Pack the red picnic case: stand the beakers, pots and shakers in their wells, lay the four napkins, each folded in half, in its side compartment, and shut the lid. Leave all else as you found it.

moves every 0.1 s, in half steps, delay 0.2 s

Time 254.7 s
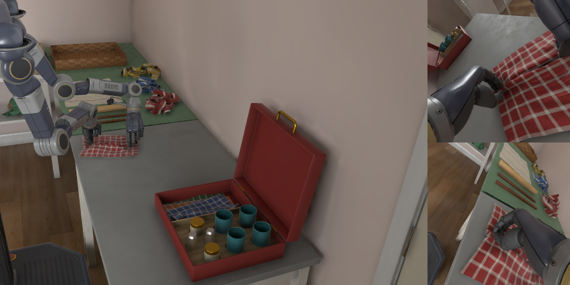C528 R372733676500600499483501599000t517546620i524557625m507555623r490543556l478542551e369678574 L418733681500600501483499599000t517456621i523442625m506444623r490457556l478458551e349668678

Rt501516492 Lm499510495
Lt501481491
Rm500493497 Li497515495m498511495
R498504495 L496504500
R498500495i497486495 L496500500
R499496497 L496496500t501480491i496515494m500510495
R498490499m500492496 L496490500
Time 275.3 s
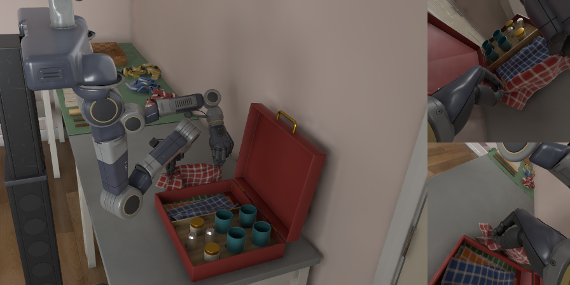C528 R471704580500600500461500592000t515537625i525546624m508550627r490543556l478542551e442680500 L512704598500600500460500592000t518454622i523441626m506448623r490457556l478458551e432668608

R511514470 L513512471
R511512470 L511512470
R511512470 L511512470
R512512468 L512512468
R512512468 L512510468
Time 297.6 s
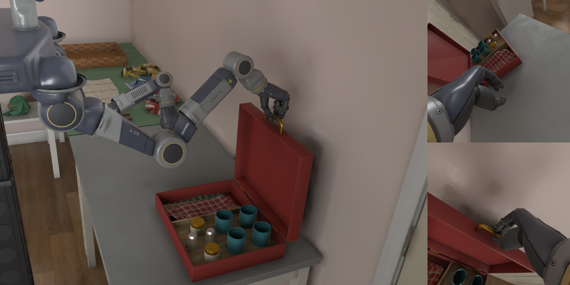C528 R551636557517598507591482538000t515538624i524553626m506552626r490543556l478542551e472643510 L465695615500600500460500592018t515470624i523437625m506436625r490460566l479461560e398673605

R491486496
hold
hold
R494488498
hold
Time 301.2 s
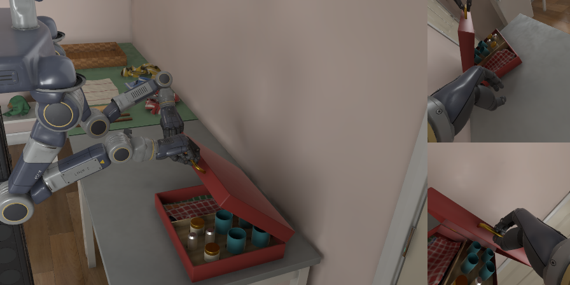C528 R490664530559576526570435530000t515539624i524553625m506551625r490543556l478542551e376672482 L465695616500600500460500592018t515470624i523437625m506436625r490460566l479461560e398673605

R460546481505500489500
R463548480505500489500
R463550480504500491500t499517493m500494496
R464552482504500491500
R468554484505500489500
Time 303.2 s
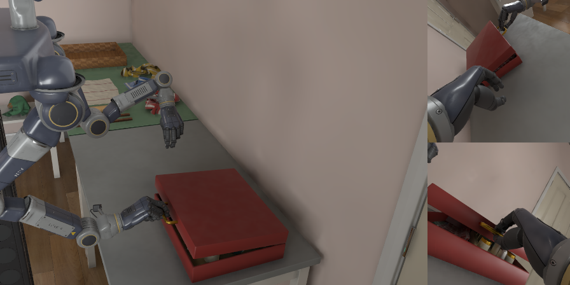C528 R470708522580549534545413519000t515541623i523552626m507551625r490543556l478542551e365661467 L465695615500600500460500592018t515470624i523437625m506436625r490460566l479461560e398672605

R493508495
R493510495
R493510495500500500500
R493510495
hold
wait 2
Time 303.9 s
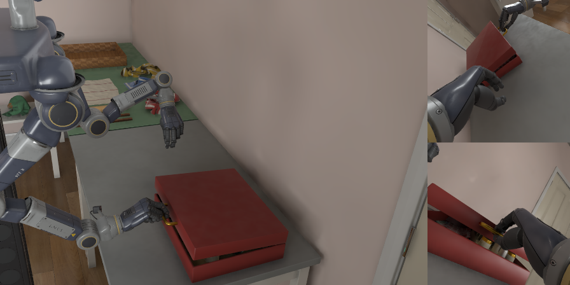C528 R470709522580549534545413519000t515541623i523552626m507551625r490543556l478542551e365662468 L465695615500600500460500592018t515470624i523437625m506436625r490460566l479461560e398672605

R493510495500500500500
R492516494
R492520494501500498500
R492522494501500498500
R492522494501500498500
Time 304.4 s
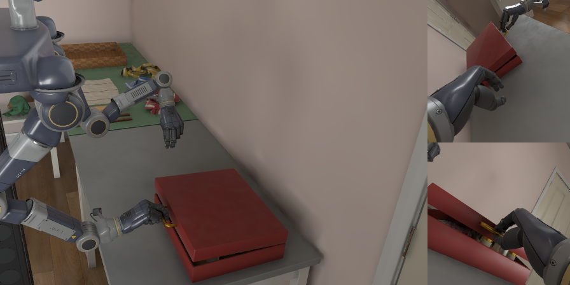C528 R470711522581548534544412519000t515541623i523552626m507551625r490543556l478542551e366662468 L465695615500600500460500592018t515470624i523437625m506436625r490460566l479461560e398672605

R493522495501500498500i498488494m499496498
R493520495501500498500
R493518495
R493516495500500500500i497490496
R493514495m500493496
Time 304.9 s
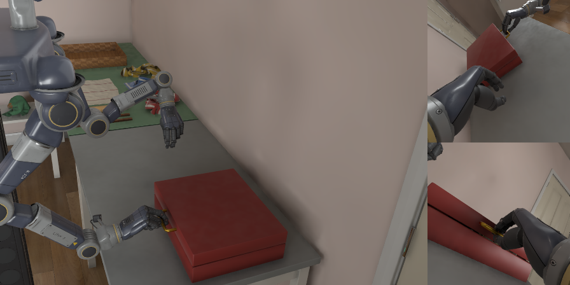C528 R470716522582545535541411517000t515541623i525551625m506550625r490543556l478542551e369665469 L465695615500600500460500592018t515470624i523437625m506436625r490460566l479461560e398672605

hold
Rt499512495i496488495
hold
Rt502514494i496489495
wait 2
R492506494i497488496m498492496
R492504494t502514494
Ri497487495
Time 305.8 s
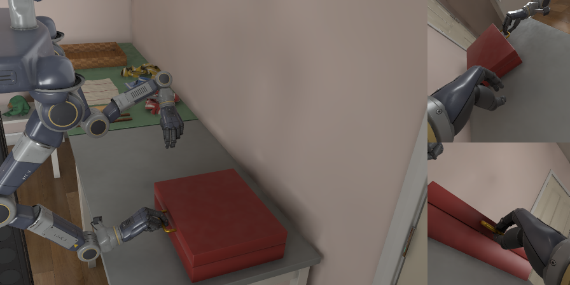C528 R470717522583544535540410517000t516543623i524553625m507550624r490543556l478542551e370666470 L465695615500600500460500592018t515470624i523437625m506436625r490460566l479461560e398672605

hold
Rm500493496
Ri497488495
R493508497t501511495i498491496m500495497
Rt500504499i499497499m499498499
Rt500499500i499501500m499501500
R493508497t500498500i500502500m500502500
Rt500497500i500502500m500503500
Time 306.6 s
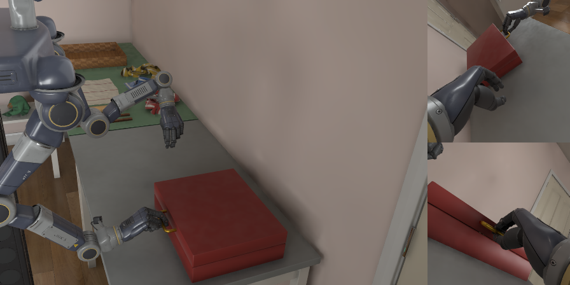C528 R470717522583544535541410517000t516543623i525553626m506550625r490543556l478542551e370666470 L465695615500600500460500592018t515470624i523437625m506436625r490460566l479461560e398672605

Rt500496500i500503499m500504499
Rt499486501i499513499m500515500r500500503l501498502
Rt499481501i499518499m500518499r500499504l500499503
Rt500485501i499516499m500520500r500498507l501498506
Ri499506500m500509500l500499504
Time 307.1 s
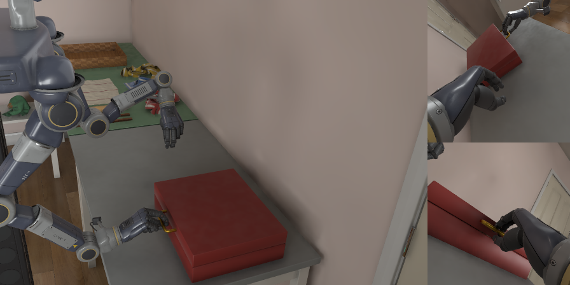C528 R469717521582545535541411517015t515533624i524564625m506562625r490542558l479541552e370666470 L465695615500600500460500592018t515470624i523437625m506436625r490460566l479461560e398672605

Rm501502501r500500503l500500503
Rt500499500r500500502l500500502
Ri500499500r500500502
Rm500499500
Rr500499501l501500501
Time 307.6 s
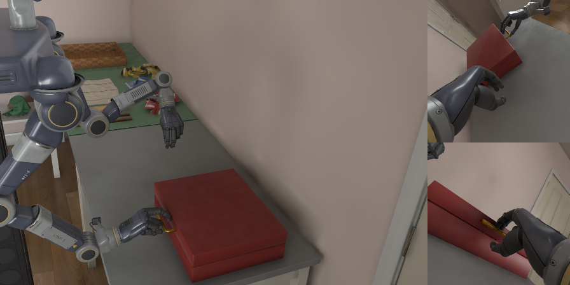C528 R469718521582545535541411517038t515521624i523574625m507574625r490541564l478540558e370666470 L465695615500600500460500592018t515470624i523437625m506436625r490460566l479461560e398672605

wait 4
R500502500
R502502501
hold
hold
R493496497t500497500i500502500m500502500 L492498499t500502500i500498500m500498500
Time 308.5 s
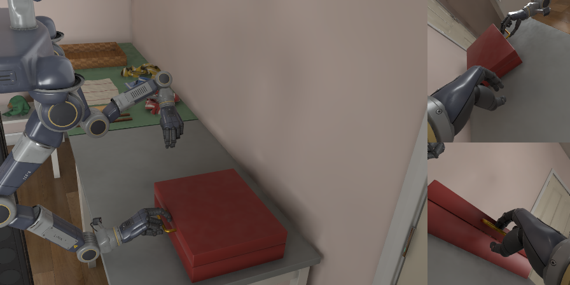C528 R470718522582545535541411517037t515521624i523573625m506573625r490540566l479539559e370666470 L465695615500600500460500592018t515470624i523437625m506436625r490460566l479461560e398672605

R485492494t500492500i500507500m500507500 L484496497t500511500i500490500m500490500
R480490491 L479494498t500517500i500483500m500484500
R478486491 L476492496
R472482488 L471492496
R468478484 L466492498
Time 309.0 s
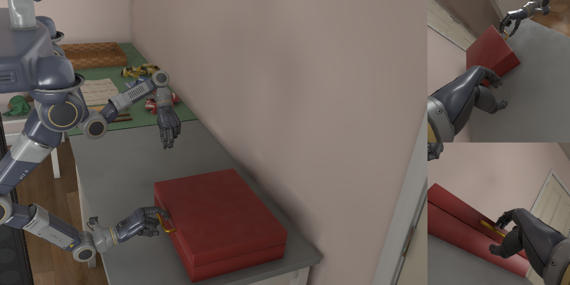C528 R466716520582545535542411518050t515514624i523579625m507579625r490540566l479539559e368664469 L461694615500600500460500592043t515482625i523424625m506424625r490460566l479461560e397673604

R462474482 L460490498e469510506
R461470483 L456490496e455510518
R463466484498500506500 L454490496500494500500e453510513
R466464483495500511500 L455490494500488500500e454510500
R469462480494500513500 L455490494500482500500e458512486
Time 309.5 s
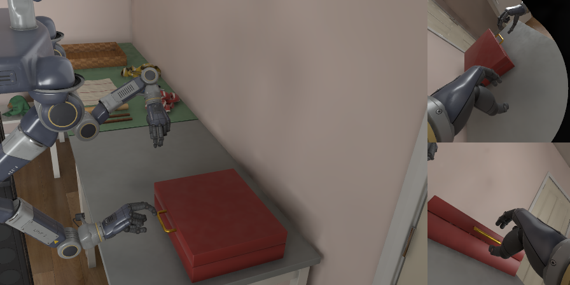C528 R456708516581547534543412518052t515513624i523580625m507580625r490540566l479539559e359654464 L450691614500600500459500591052t515487624i523419625m506420625r490460566l479461560e386676605

R469460480494500513500 L455492494499476502500e462514473
R471460481494500513500 L457492494499472502500e465512465
R474462485495500511500 L458492497500472500500e466510463
R478470486496500509500 L460494496500476500500
R482478490497500507500 L467494497500480500500
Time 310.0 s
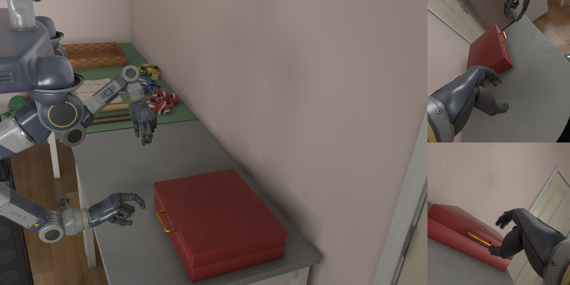C528 R448698511575559532554419523052t515513624i523580625m507580625r490540566l479539559e349637459 L438689613500600500439500579052t515487624i523419625m506420625r490460566l479461560e375680598

R492486494 L481496498500488500500
L494500499499496502500
hold
hold
hold
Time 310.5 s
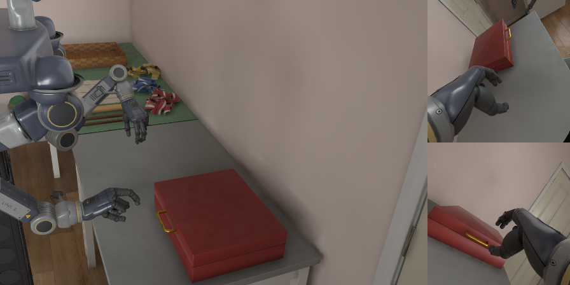C528 R446695509573562531557421524052t515513624i523580625m507580625r490540566l479539559e347632458 L433689612500600500431500573052t515487624i523419625m506420625r490460566l479461560e372681593

R498500499
hold
hold
hold
hold
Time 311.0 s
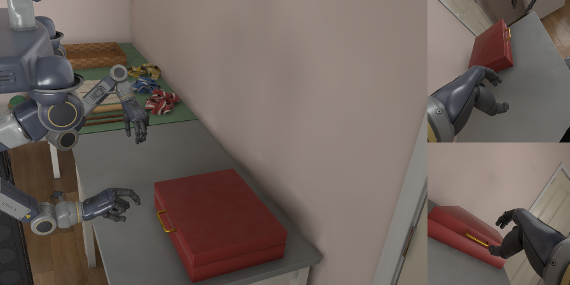C528 R446695509573561531557421524052t515513624i523580625m507580625r490540566l479539559e347632458 L433689612500600500432500573052t515487624i523419625m506420625r490460566l479461560e372681594

hold
hold
hold
hold
hold
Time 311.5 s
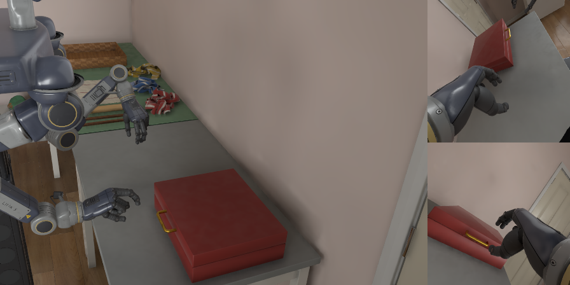C528 R446695509573561531557421524052t515513624i523580625m507580625r490540566l479539559e347632458 L433689613500600500432500573052t515487624i523419625m506420625r490460566l479461560e372681594

done
